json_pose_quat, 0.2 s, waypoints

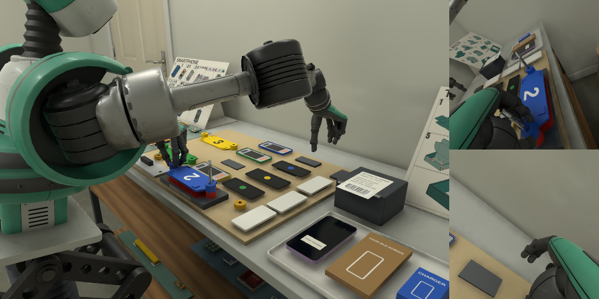R 724 -178 88, 1 0 -100, 100 0 1, 75, tips 15 2 124, 24 92 126, 7 92 125, -10 40 66, -21 39 60. L 352 59 66, 1 -19 -98, -28 94 -19, 17, tips 14 -29 124, 25 -61 126, 6 -61 126, -9 -40 58, -20 -38 54. Base. Camera -77 -699 437, 59 72 -37, 77 -64 -3
{"right": {"position": [0.724, -0.178, 0.088], "rotation": [0.003, 0.706, 0.708, 0.002], "gripper": 0.075, "thumb": [0.015, 0.002, 0.124], "index": [0.024, 0.092, 0.126], "middle": [0.007, 0.092, 0.125], "ring": [-0.010, 0.040, 0.066], "little": [-0.021, 0.039, 0.060]}, "left": {"position": [0.352, 0.059, 0.066], "rotation": [0.011, 0.142, -0.985, 0.097], "gripper": 0.017, "thumb": [0.014, -0.029, 0.124], "index": [0.025, -0.061, 0.126], "middle": [0.006, -0.061, 0.126], "ring": [-0.009, -0.040, 0.058], "little": [-0.020, -0.038, 0.054]}, "base": [0.000, 0.000, 0.000]}

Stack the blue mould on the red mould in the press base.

{"right": {"position": [0.724, -0.148, 0.084], "rotation": [0.003, 0.706, 0.708, 0.001], "index": [0.024, 0.092, 0.125], "little": [-0.021, 0.039, 0.059]}, "left": {"position": [0.353, 0.059, 0.068], "rotation": [0.013, 0.143, -0.985, 0.097], "gripper": 0.003, "thumb": [0.015, -0.031, 0.124], "index": [0.024, -0.061, 0.125], "middle": [0.006, -0.060, 0.125], "ring": [-0.010, -0.041, 0.058], "little": [-0.021, -0.038, 0.054]}}
